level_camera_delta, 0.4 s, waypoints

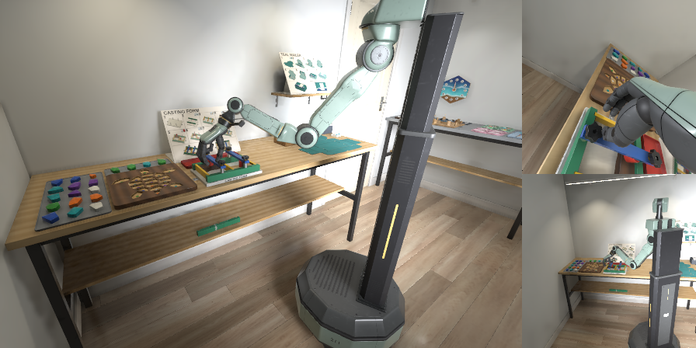R -211 385 1047, 0 100 0, -89 0 -45, 31, tips 13 35 147, 31 85 150, 8 85 150, -13 48 79. Base. Camera 488, 1 39 92, 100 -1 0

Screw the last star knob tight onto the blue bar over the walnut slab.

R526501495500500500513t506487502m500500500r500500499
